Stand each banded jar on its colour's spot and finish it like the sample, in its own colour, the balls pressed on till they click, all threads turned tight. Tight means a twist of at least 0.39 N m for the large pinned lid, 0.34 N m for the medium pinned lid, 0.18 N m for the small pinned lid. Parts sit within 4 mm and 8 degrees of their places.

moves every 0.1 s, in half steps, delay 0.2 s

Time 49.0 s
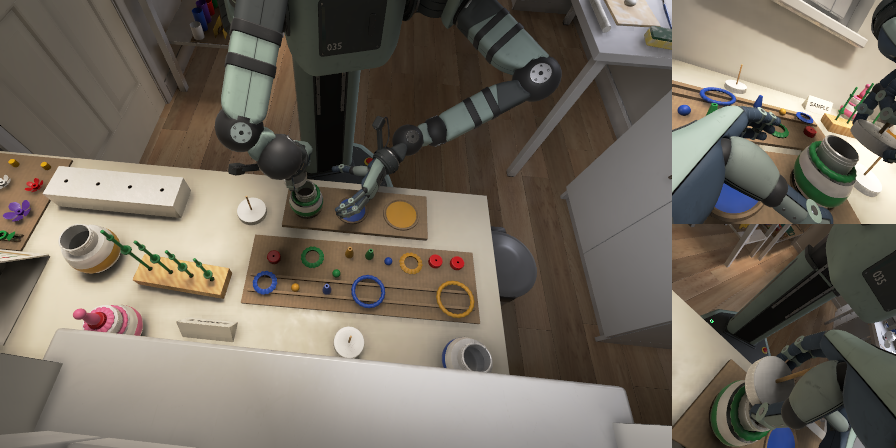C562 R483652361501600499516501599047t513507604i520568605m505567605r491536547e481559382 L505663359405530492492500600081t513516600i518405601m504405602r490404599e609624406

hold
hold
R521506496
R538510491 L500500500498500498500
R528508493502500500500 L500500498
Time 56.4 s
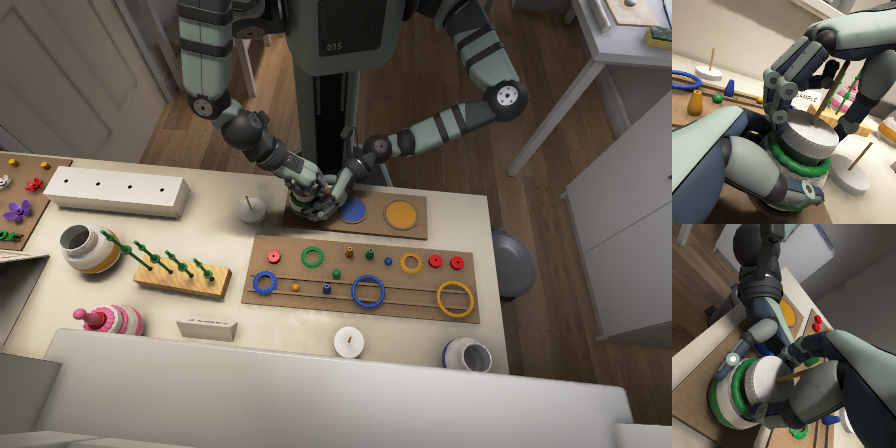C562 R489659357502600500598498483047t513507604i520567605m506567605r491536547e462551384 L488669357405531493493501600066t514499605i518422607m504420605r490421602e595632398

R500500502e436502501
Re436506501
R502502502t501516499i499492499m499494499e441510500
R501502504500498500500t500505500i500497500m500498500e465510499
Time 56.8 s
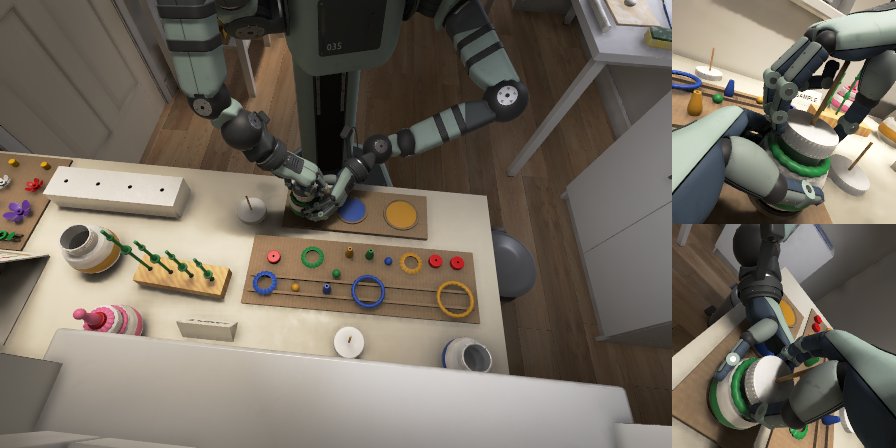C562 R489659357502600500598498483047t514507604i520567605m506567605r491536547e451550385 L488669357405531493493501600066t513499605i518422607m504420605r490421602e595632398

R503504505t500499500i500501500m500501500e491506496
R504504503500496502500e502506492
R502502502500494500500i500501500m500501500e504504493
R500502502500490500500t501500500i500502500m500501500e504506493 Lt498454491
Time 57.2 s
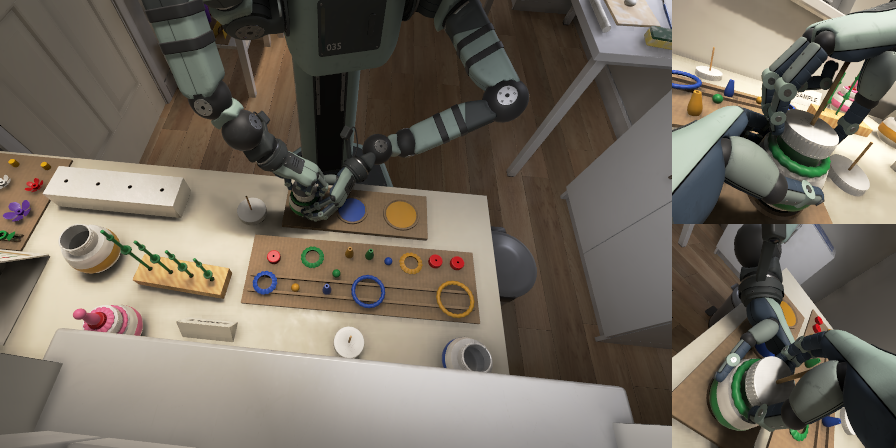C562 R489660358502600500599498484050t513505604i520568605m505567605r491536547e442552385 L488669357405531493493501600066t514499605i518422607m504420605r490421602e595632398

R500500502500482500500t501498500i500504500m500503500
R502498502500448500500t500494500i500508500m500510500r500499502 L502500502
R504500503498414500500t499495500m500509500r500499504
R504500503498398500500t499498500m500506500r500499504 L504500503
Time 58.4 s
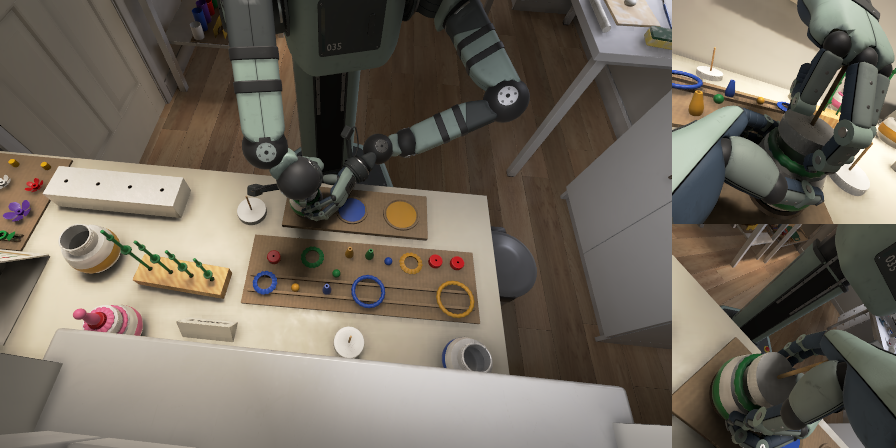C562 R489660358501600500501500600062t513502604i520577605m505577605r491534555e473561377 L489669357405530493492501600065t513499605i518422607m504420605r490421602e595632398

hold
hold
R496500501500500500500
hold
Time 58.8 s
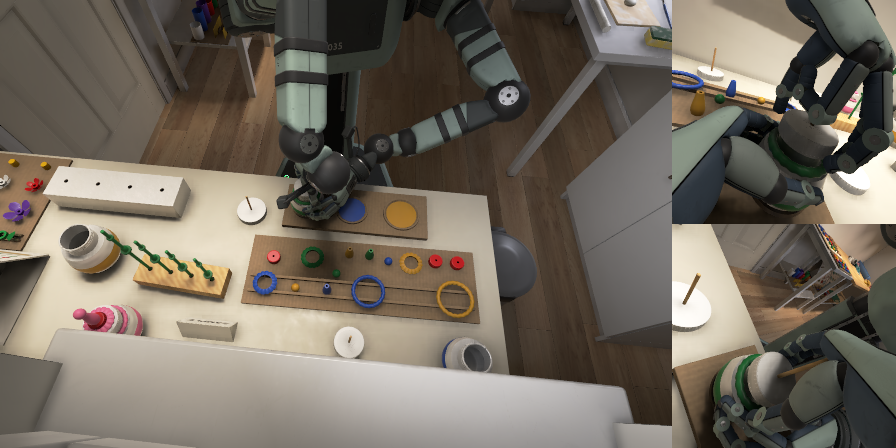C562 R490660358499600500466500594062t513502604i520577605m505577605r491534555e490564382 L489669357405530493492501600066t513499605i518422607m504420605r490421602e595632398

hold
R497498504
R495496505t500502500i500499500m500498500
R497496505t500506500i500496500m500495500
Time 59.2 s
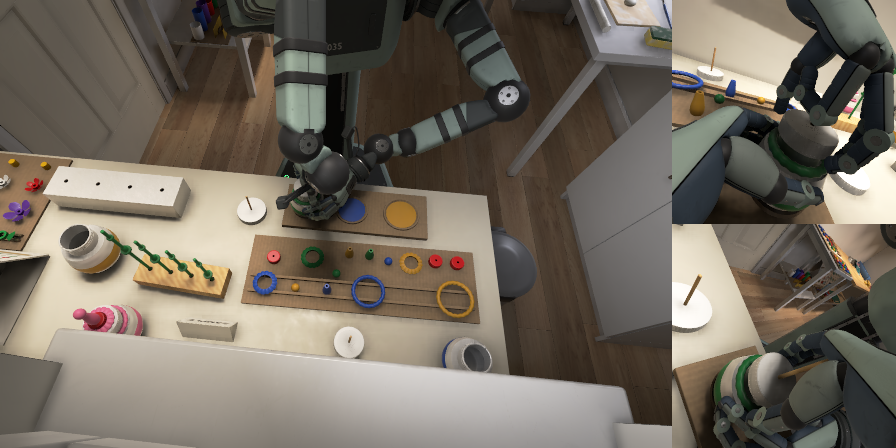C562 R490660358499600500465500594062t513502604i520577605m505577605r491534555e490564382 L489669357405530493493501600066t513499605i518422607m504420605r490421602e595632398

hold
Rt500505500i500496500m500495500
Rt500505500i500496500m500495500 Li499517501m500517499r501510501
Rt499500500i500495500m500495500
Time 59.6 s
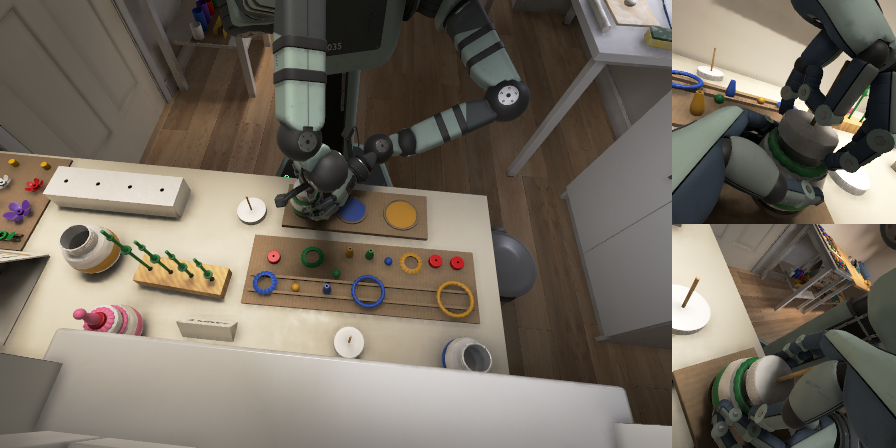C562 R489659359499600500465500594053t513507604i520573605m505572605r491534555e490563383 L489669357405530493493501600066t513499605i518422607m504420605r490421602e595632398

Ri500495500m500499500
Rt500504500i500499500m500498499
Rt501513500i499497500m500496499r500500499
Rt501520498i499494499m500492498r500500497
R498500502498506498500t501520497i499492499m500491498
R498500502498538498500t501520497i499491499m500490498
R498500502500574500500i499490499r500500498 Lr501509500
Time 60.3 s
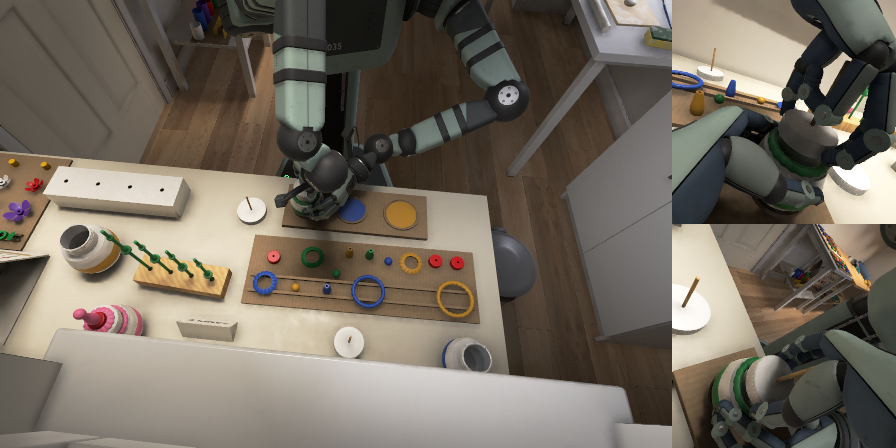C562 R489659358499600500465500594048t513509605i520570605m505569605r491534554e490563383 L489669357405531493493501600066t513499605i518422607m504420605r490421602e595632398

R498502502500590500500r500500498
R497502504500590500500r500500498
R499500504500590500500
R499500504500592500500t503520497r500501498
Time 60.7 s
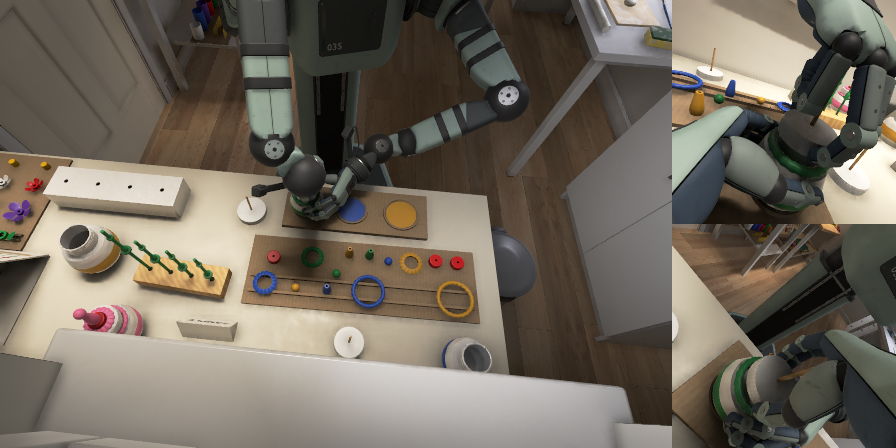C562 R489660358500600499512501599047t512509605i520569605m505569605r491534551e474561377 L489669357405531493493501600066t513499605i518422607m504420605r490421602e595632398

R499502504500592498500
R500502502500590498500
R502500502500590500500t504520497i499492499r500501498e440482523
R501500504500590502500
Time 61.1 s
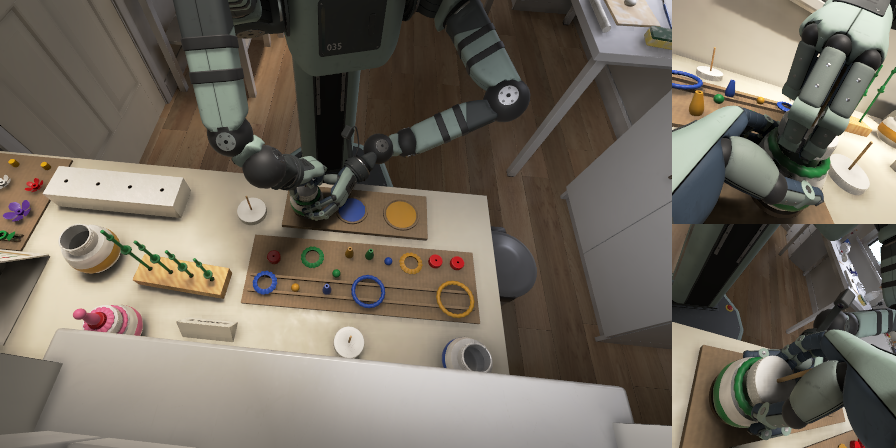C562 R489660358500600500573500568047t511509604i520569605m505569605r491535549e456557378 L489669357405531493493501600066t513499605i518422607m504420605r490421602e595632398

R501502504500590500500
R501502504498584500500
R499500504498552500500
R502500502500518500500
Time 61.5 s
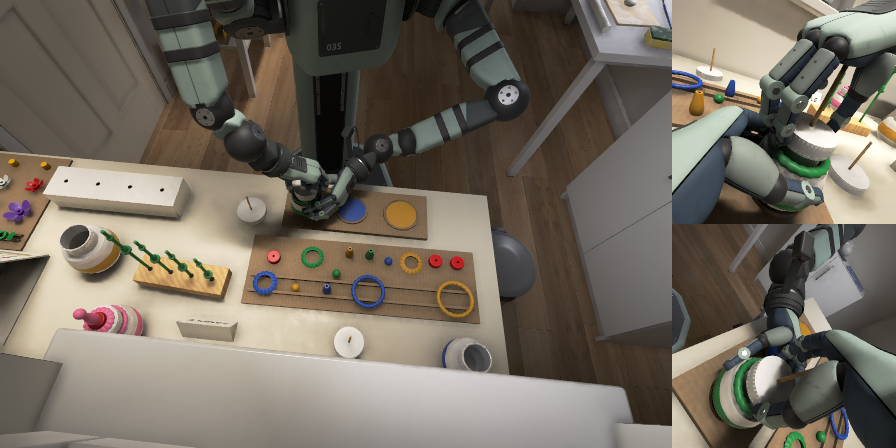C562 R489660358500600500600500506047t512508604i520569605m505568605r491536547e445553384 L489669357405531493493501600066t513499605i518422607m504420605r490421602e596632398

L500502500
hold
R500498502500500500500
hold
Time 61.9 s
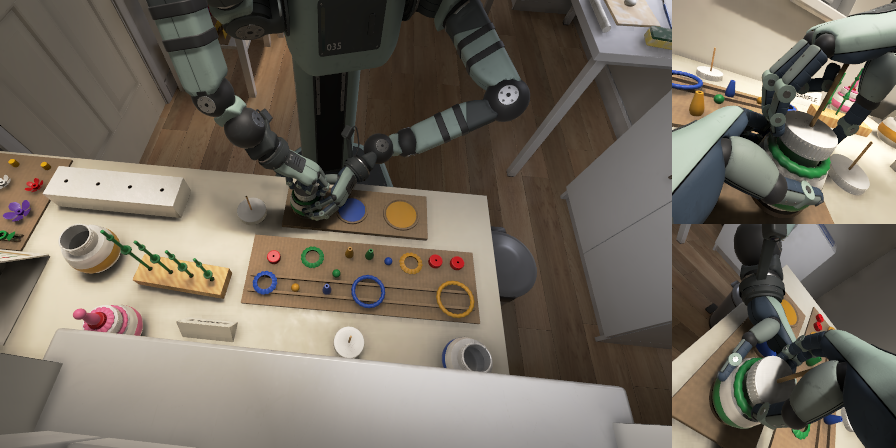C562 R489660358500600500598500482047t512509604i520569605m505568605r491536547e443551386 L489669357405530493493501600066t513499605i518422607m504420605r490421602e596632398

hold
R502500502
R500498502500500500500t505520497i499492500r500501500
R500498502
hold
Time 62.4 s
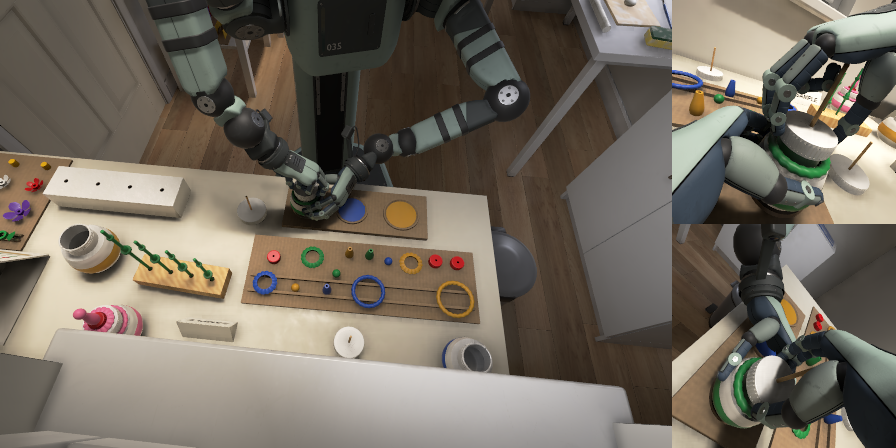C562 R489660358500600500598500481047t512509604i520569605m505569605r491536547e443551386 L489669357405530493493501600066t513499605i518422607m504420605r490421602e596632398

hold
Rt502519497
R501500504500498500500t501509500i499496500m500496500
R503502505498494502500t499500500i500501500m500500501
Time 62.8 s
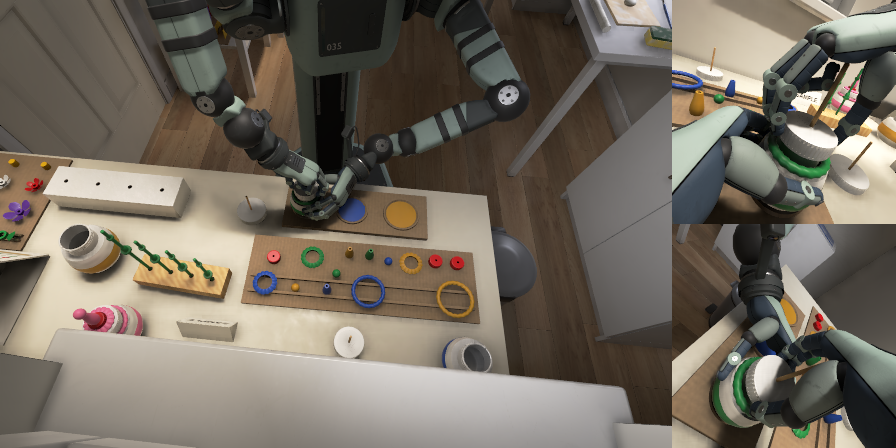C562 R489659358500600500598500481047t514509604i520569605m505569605r491536547e443551386 L489669357405530493493501600066t513499605i518422607m504420605r490421602e596632398

R501502504498494502500t500499500m500501500
R501502504500494500500
R499500504500490500500t501500500i500501500m500501499
R500500502500480500500t501499500i500502500m500502500
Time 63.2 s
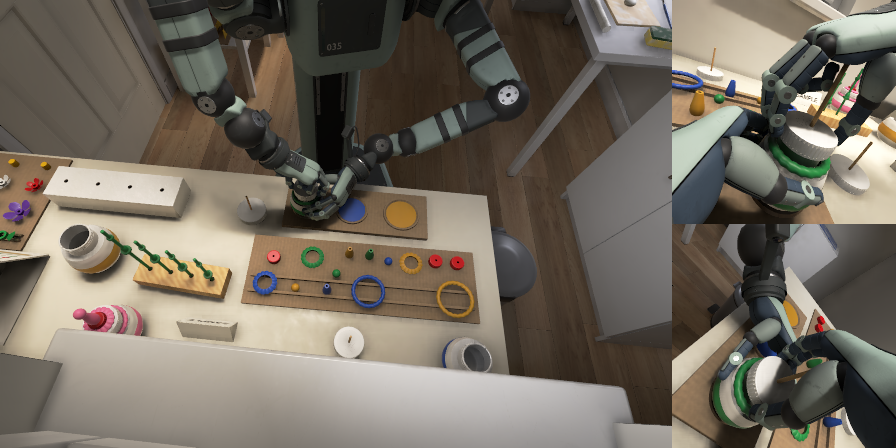C562 R489660358500600499599500484051t513507604i520570605m505570606r491536547e444551386 L489669357405530493493501600066t513499605i518422607m504420605r490421602e596632398

R502500500500448500500t501495500i500506500m500506500r500500501
R502498500500414500500t500495500m500506500r500499504 Li499516501
R500498500500398502500t499496500r500499504
R498500502500396502500t499499500r500499504
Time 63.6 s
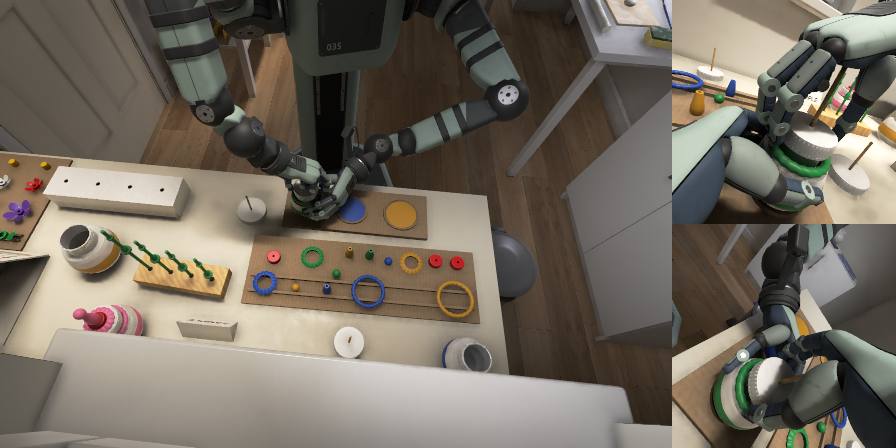C562 R489660359500600500599500515057t514504604i520574605m505574605r491536548e445553384 L489669357405531493492501600066t513499605i518422607m504420605r490421602e596632398

R500500502500396500500t499500500r500499504
R500498502500396500500r500499504
R500498502502396500500r500499503
R502498502502396502500
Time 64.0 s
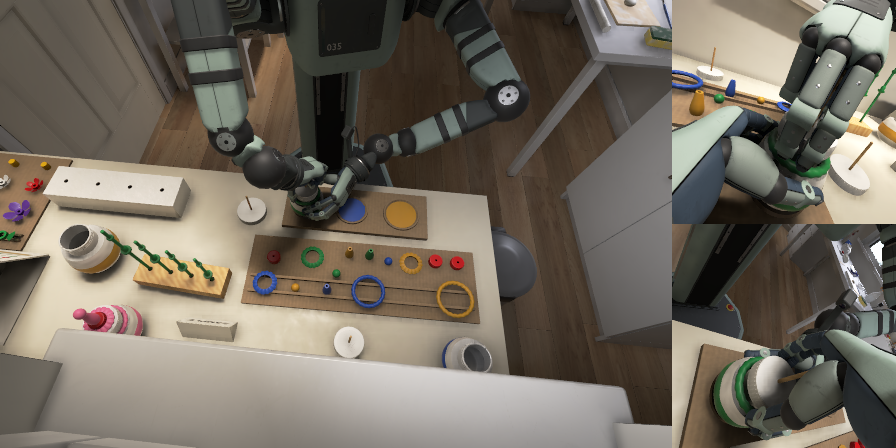C562 R489660358500600499558501581062t513502604i520576605m505577605r491535553e457558377 L489669357405530493493501600066t513499605i518422607m504420605r490421602e595632398

R502498502500396502500
R502498502498404500500
R500498502500442500500
R500498502500482500500
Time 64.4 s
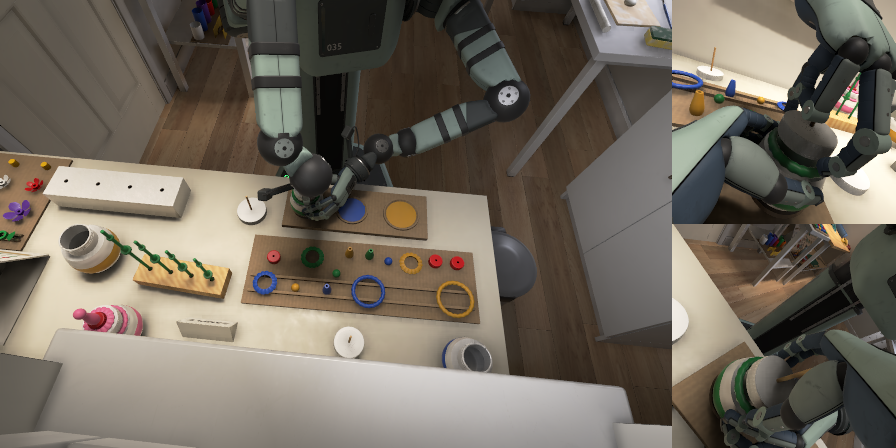C562 R489660358500600499482501598062t513502604i520576605m505577605r491534555e480562379 L489669357405530493493501600066t513499605i518422607m504420605r490421602e595632398

R498500502500498500500
hold
R498500502
hold
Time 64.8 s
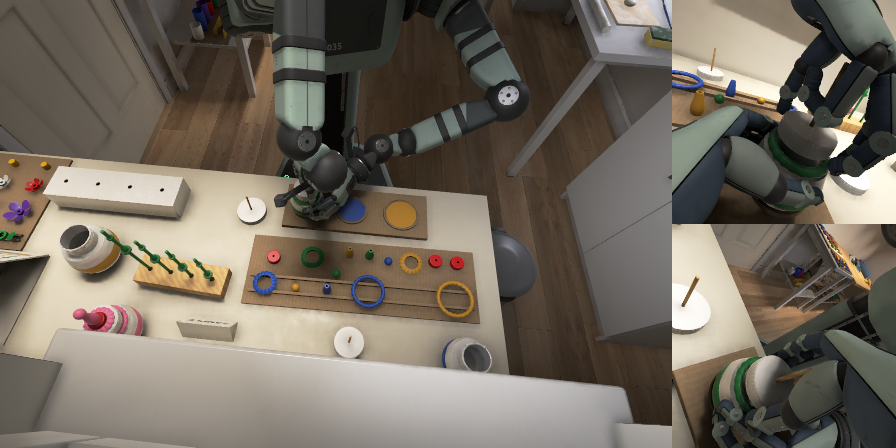C562 R489660359500600500466500594062t513502604i520576605m505577605r491534555e490563383 L489669357405530493493501600066t513499605i518422607m504420605r490421602e595632398

hold
R498500502t500502500i500499500m500498500
Rt500506500i500495500m500495500
hold
Rt500505500i500495500m500495500
Rt500505500i500495500m500495500
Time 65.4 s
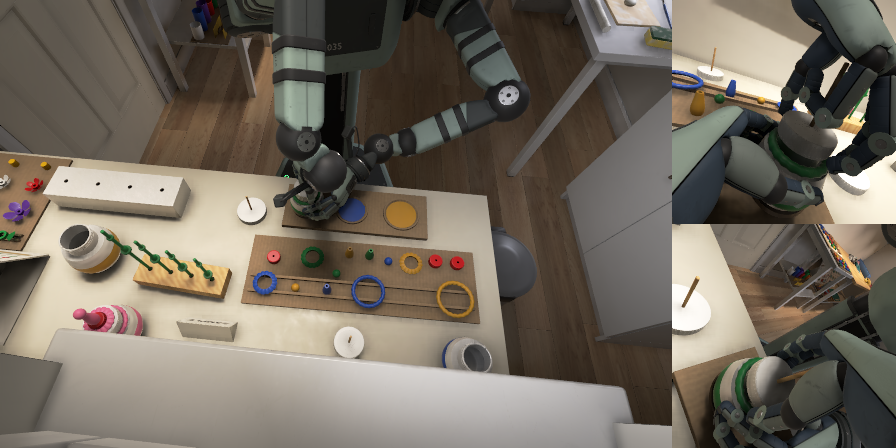C562 R489660359500600500466500594056t513505604i520574605m505574605r491534555e490563383 L489669357405530493493501600066t513499605i518422607m504420605r490421602e595632398

Rt499500500i500495500m500495500
Ri501500500m500495500
Rt500507500i500498500m500498500
Rt501516499i499495500m500496499r500500498
Rt501522497i499491499m500493498
R498500502500506500500m500492498r500500498
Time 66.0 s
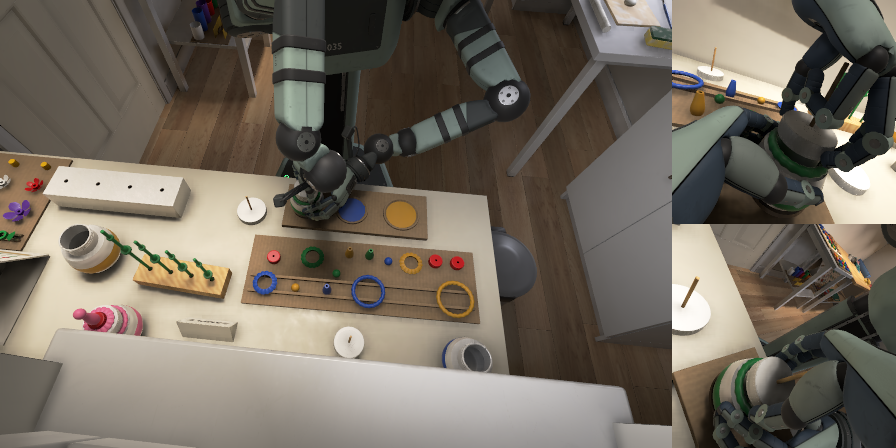C562 R489660359500600500466500594050t513506604i520570605m505569605r491534555e490563383 L489669357405530493492501600066t513499605i518422607m504420605r490421602e595632398

R498500502498538500500i499489499m500490498r500500498
R498500502498572500500r500500498
R498502502500588498500i499490499r500500498
R498502502500592498500t502519497r500500498
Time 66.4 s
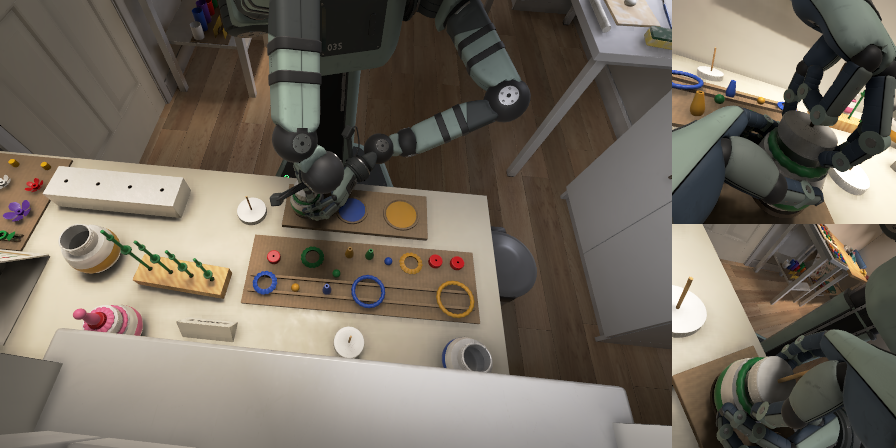C562 R489660358499600499478501598047t512509604i520569605m505569605r492534553e485562381 L489669357405530493493501600066t513499605i518422607m504420605r490421602e595632398

R500500502498592500500
R500500502498590500500r500500498
R500502502500590498500
R500502502500590498500t503519497r500501498
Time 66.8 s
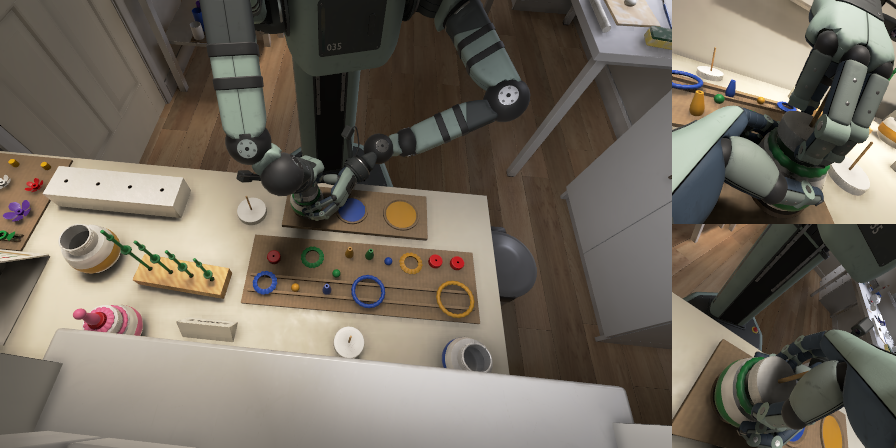C562 R489660358499600499545501589047t512509604i520569605m505569605r492534550e464559377 L489669357405530493493501600066t513499605i518422607m504420605r490421602e596632398

R500500502498590500500e438482522
R500500502498590500500
R500502502500590500500
R500502502500584500500r500501499
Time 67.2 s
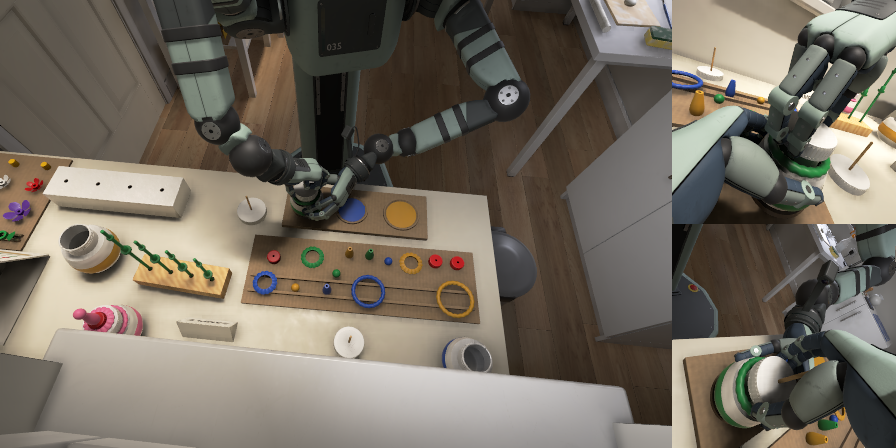C562 R489660358500600499592500539047t513509604i520569605m505569605r491535548e449555380 L489669357405530493493501600066t513499605i518422607m504420605r490421602e596632398

R500500502500552500500
hold
hold
Rt502515499i499493500m500493499 Li499515501m500518499r501510501
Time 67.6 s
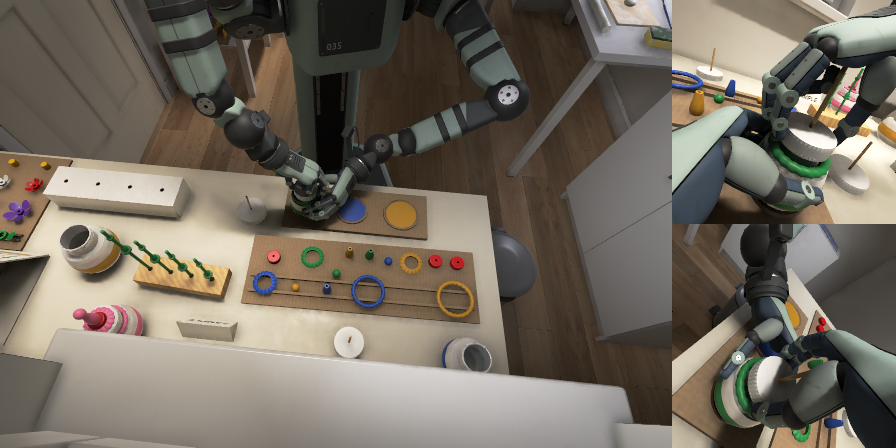C562 R489660359500600499599500483047t513509604i520569605m505569605r491536547e443551385 L489669357405530493493501600066t513499605i518422607m504420605r490421602e595632398

R502500502498498502500t501505500i500498500m500497500
R502500502498496502500t500499500i500501500m500501500
R500502502500494500500
R500502502500490500500i500501500m500501500
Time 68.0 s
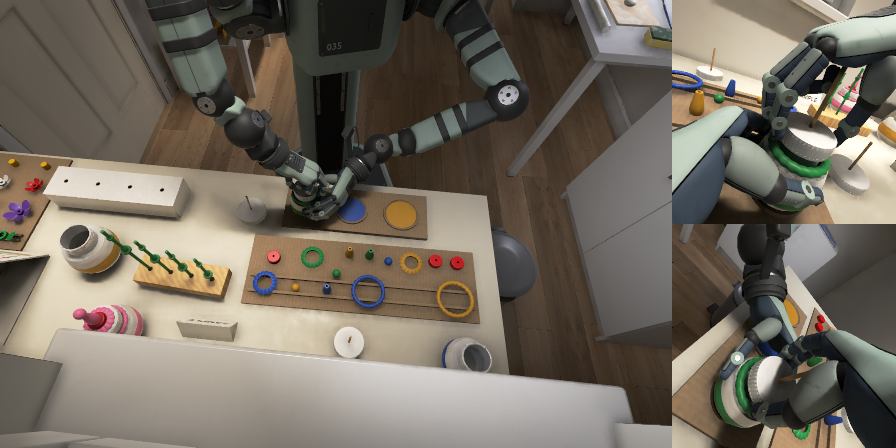C562 R489660358500600499599500483048t513508604i520569605m505569605r491536547e443551386 L489669357405530493493501600066t513499605i518422607m504420606r490421603e595632398

R500500502500480500500t500499500i500501500m500501500
R500500502500448500500t500497500i500503500m500503500
R500498500500414500500t500493500i500507500m500507500r500499502
R500498500500398502500t500495500i500505500m500507500r500498505
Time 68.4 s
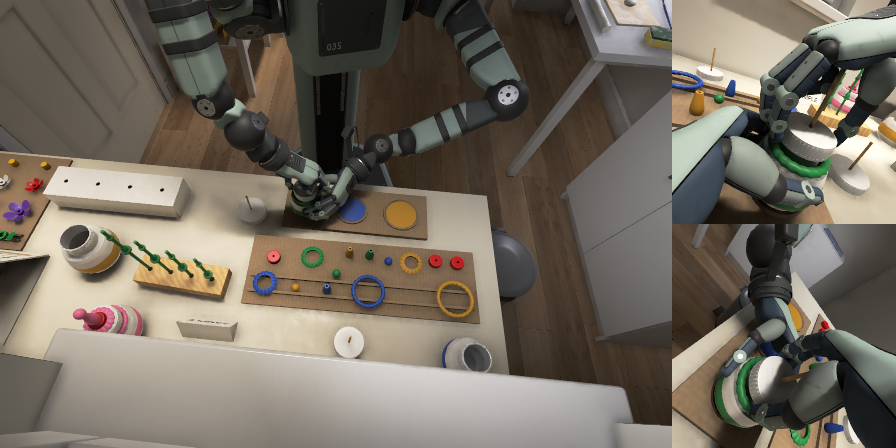C562 R489660359500600499600500492051t513507604i520571605m505571605r491536547e443552385 L489669357405531493493501600066t513499605i517422607m504420606r490421603e595632398

R502500502500394502500m500503500r500498506
R502498502502394502500t500500501
R500498502502398502500t500501500r500500504
R500498502502398500500t500501500
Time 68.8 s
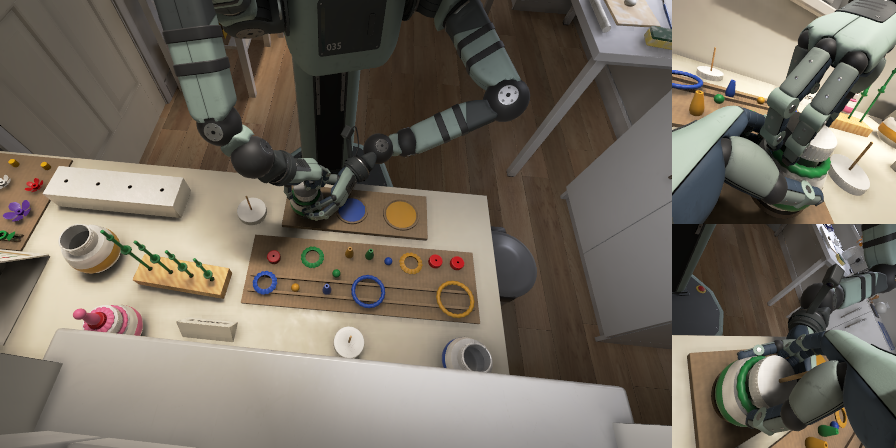C562 R489660358500600498579501561063t513501604i520577605m505578605r492534551e453556378 L489669357405531493493501600066t513499605i517422607m504420606r490421603e595632398

R500498502500396500500
R500500502500396502500
R502498502500404502500
R502498502500440502500
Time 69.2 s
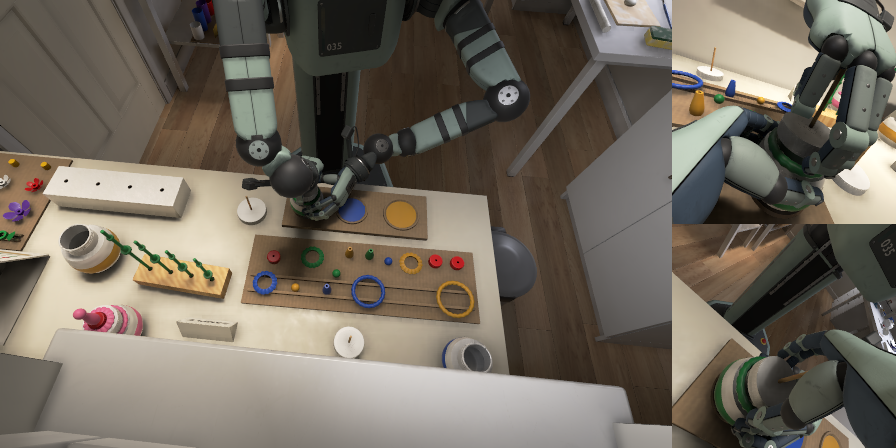C562 R489660358500600499512501599062t513502604i520577605m505577605r492534555e473561377 L489669357405531493493501600066t513499605i517422607m504420606r490421603e595632398

R500498502500480500500
hold
hold
Rt500502500i500499500m501498500
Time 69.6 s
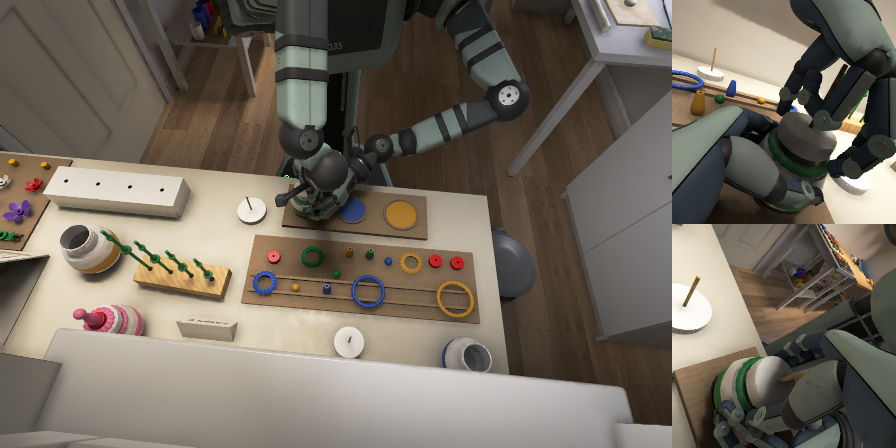C562 R489660359499600499465501594062t513502604i520577605m505577605r492534555e490563383 L489669357405530493493501600066t513499605i517422607m504420606r490421603e595632398

Rt500505500i500495500m501495500
Rt500505500
Rt500505500i500496500m500495500
Rt500505500i500495500m500495500
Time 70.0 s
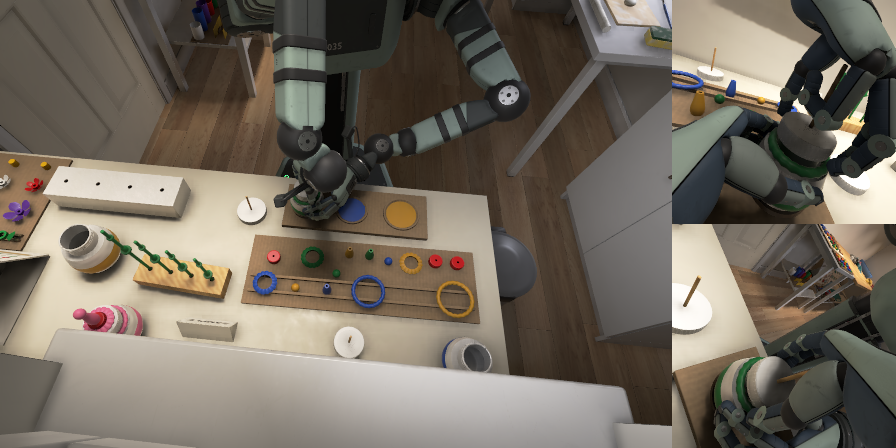C562 R489660358500600499466501594058t513504604i520575605m505575605r492534555e490563383 L489669357405530493493501600066t513499605i517422607m504420606r490421603e595632398

Rt499500500i500495500m500495500
Rt500499500i500495500m500498500
Rt500507500i499498500m500498500
Rt501516499i499496500m500495499r500500497
Rt501522497i499493499m499492498
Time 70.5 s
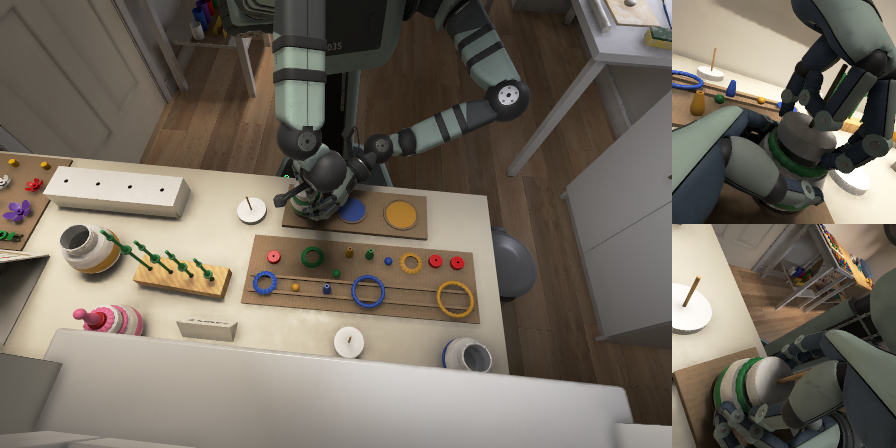C562 R489660359500600499466501594050t512506604i520569606m506570605r492534555e490563383 L489669357405530493492501600066t513499605i517422607m504420606r490421603e595632398

R500500502500506500500t501520497i499491499
R498500502500536500500t501520497i499490499m500490498r500500498
R498500502500566500500t502519497r500500498
R496502501500580500500r500500498
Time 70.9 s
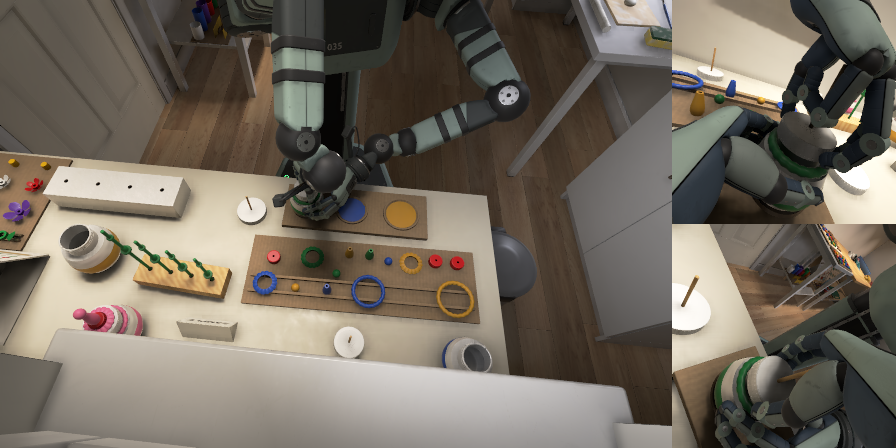C562 R489660358500600499471501596047t512509604i520570605m505569605r492534553e489563383 L489669357405530493493501600066t513499605i517422607m504420606r490421603e595632398

R497502504498582498500r500500498
R499500504498582498500
R500500502500582500500r500501498
R500502502500582500500
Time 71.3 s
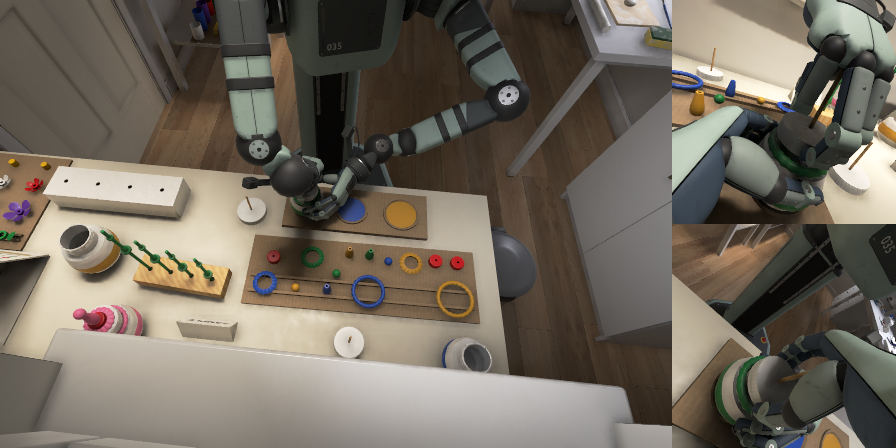C562 R489660358500600499531501595047t512509604i520569605m506569605r492534550e470560377 L489669357405530493493501600066t513499605i517422607m504420606r490421603e595632398

R500502502498578498500
R500502502498560498500r500501498
R500500502500540500500
R500500502500532500500
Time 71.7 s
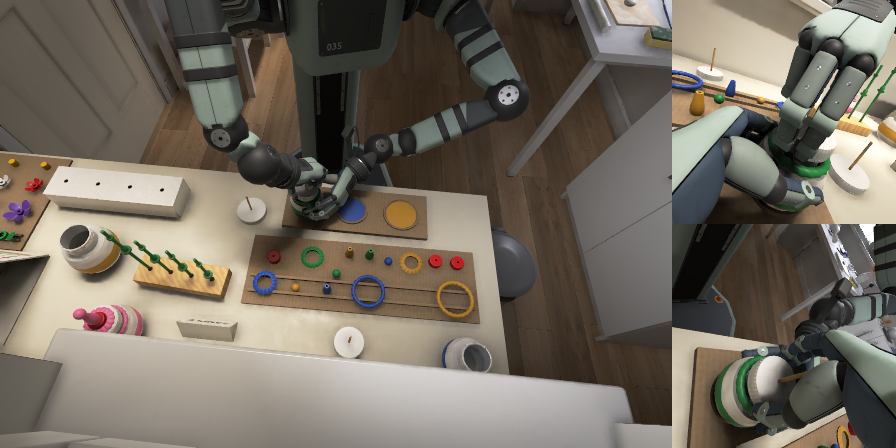C562 R489660358500600499579501561047t512509604i520569605m506569605r492535548e454557378 L489669357405531493493501600066t513499605i517422607m504420606r490421603e596632398

R500502502500530500500
R500502502500530500500
R500500502500530500500t505520497e478498508
R500500500498522500500
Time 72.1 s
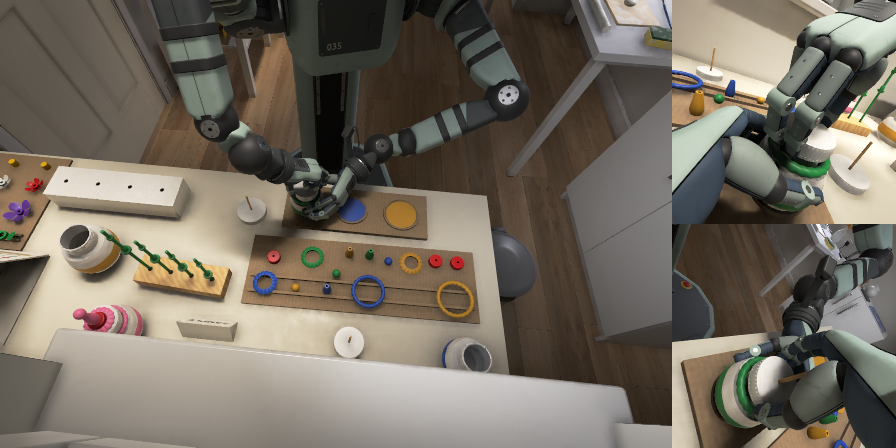C562 R489660358500600499592501540047t510509604i520569605m506569605r492536547e449555380 L489669357405531493493501600066t513499605i517422607m504420606r490421603e596632398

R500502500498514500500t507520497m499490498
R500500500500512500500
R500500502500512500500t508520497
R500502502500512500500
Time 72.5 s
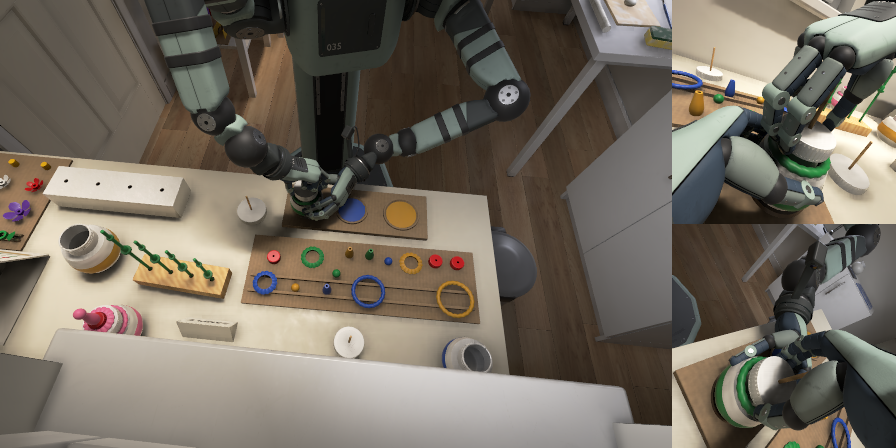C562 R489660358500600499597500526047t510509604i521569605m506569605r492536547e446554382 L489669357405531493493501600066t513499605i518422607m504420606r490421603e596631398

R500502500500512500500
R500500500500512502500
R500500502500512502500t509520497
R500502502500512500500
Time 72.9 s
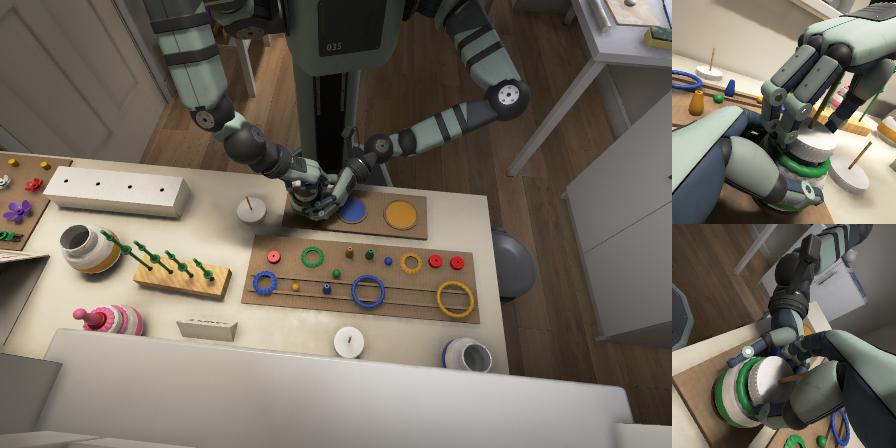C562 R489660358500600499598500518047t510509604i521569605m506569605r492536547e445554382 L489669357405530493493501600066t513499605i518422607m504420606r490420603e596631398

R500498500500496500500 L500500502500500500500
hold
R502500502 L502500500
hold
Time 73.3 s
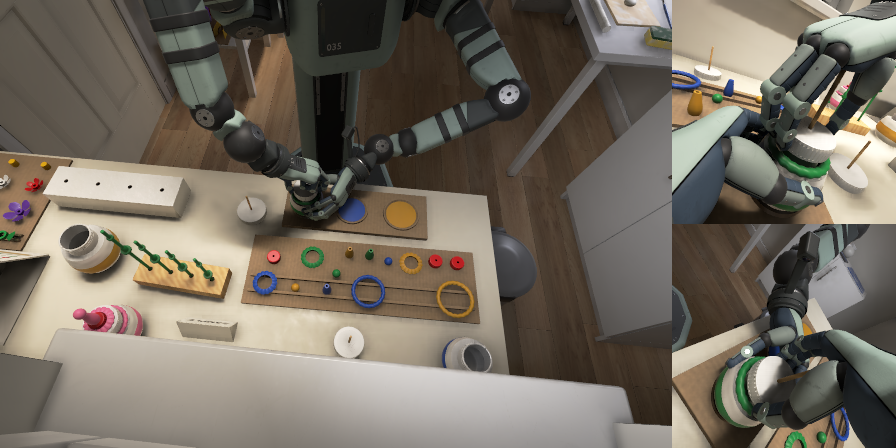C562 R489660358500600499599501517047t512509604i521569605m506569605r492536547e445553383 L489669357405530494494501600066t513499605i518422607m504420606r490420603e596631398

hold
R500500502500506500500
R500500502500510500500
R500500502500508500500
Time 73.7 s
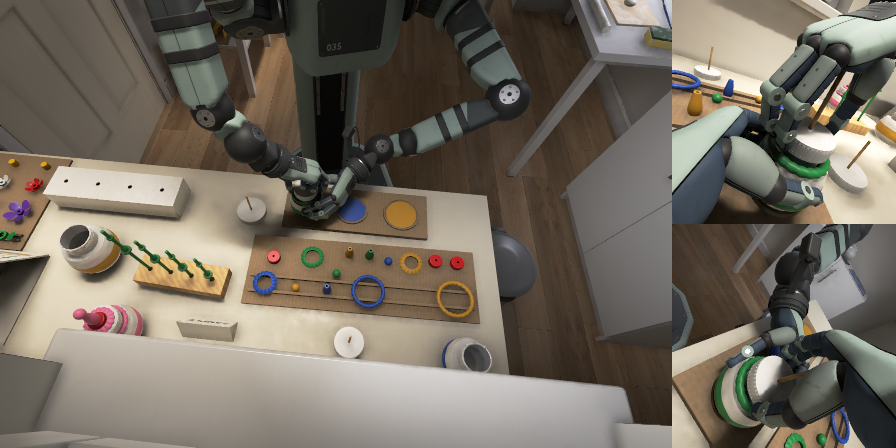C562 R489660358500600499599501517047t513509604i520569605m506569605r492536547e445554383 L489669357405530494494501600066t512499605i518422607m504420606r490420603e596631398

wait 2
Rt504510500i499495500m499495500 Lt498476499i500507501m500509500r501505500
Rt501500500i500500501m500499500 Lt499500500i500501500m500501500r500500501
Rt500499500i500501500m500501500 Lt500501500i500499500m500499500r500499500
Lr500499500
Rt501500500i500501500m500501500 Lt500499500i500499500m500499500r500499500
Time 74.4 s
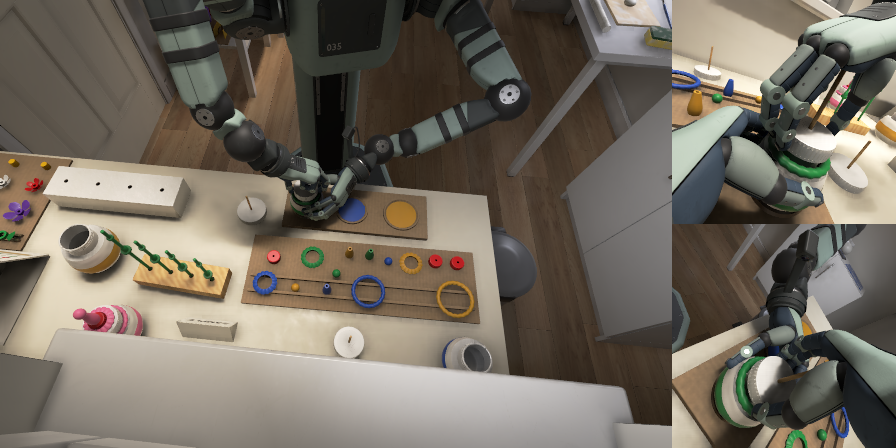C562 R489660358500600499599500513049t511508604i521570606m506570605r492536547e444553383 L489669357405531494494500600067t512501605i518421607m504420606r490420603e596631398

Rt501499500i500501500m500501500 Lt499499501m500499500r500498500
Rt501495500i500505500m500505500 Lt499504500i500496499m500495500r500495500
Rt501492500i499506500m500507500r500499504 Lt499510498i499488495m500490499r500490498
Rt501495500m500505500 L500498502t500514495i499483492m500488497r500489497
